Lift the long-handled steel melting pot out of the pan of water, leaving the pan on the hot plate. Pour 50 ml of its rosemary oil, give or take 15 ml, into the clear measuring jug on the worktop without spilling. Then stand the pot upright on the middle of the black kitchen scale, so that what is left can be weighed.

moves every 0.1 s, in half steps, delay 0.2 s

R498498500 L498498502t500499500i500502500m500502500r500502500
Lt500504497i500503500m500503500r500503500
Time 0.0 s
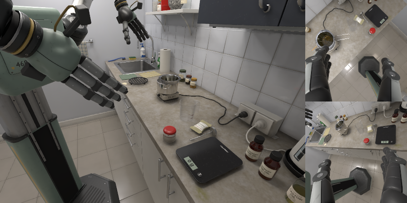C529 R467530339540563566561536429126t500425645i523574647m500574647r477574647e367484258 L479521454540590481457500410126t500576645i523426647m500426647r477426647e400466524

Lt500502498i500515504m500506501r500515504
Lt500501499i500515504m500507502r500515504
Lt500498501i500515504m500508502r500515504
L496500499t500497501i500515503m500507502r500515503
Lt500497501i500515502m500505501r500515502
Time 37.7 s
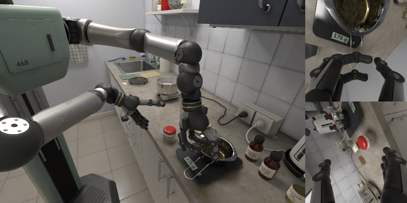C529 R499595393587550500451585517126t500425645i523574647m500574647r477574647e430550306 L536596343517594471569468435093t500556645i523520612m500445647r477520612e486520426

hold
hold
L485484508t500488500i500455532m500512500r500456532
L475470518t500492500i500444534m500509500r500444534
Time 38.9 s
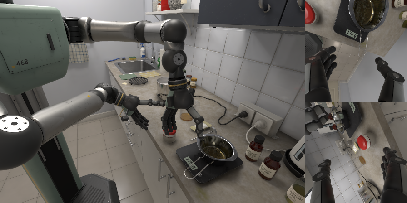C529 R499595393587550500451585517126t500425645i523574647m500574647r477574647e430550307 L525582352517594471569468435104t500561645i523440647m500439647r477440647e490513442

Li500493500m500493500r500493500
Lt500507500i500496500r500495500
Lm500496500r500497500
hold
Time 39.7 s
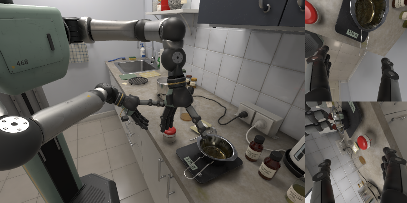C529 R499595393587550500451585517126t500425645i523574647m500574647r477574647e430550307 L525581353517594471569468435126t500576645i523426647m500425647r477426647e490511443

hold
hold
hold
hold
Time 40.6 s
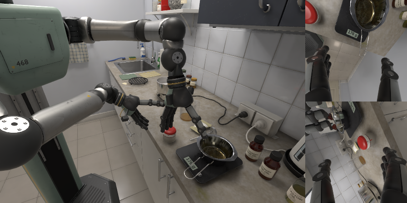C529 R499595393587550500451585517126t500425645i523574647m500574647r477574647e430550307 L525581353517594471569468435126t500576645i523426647m500426647r477426647e490511443

done
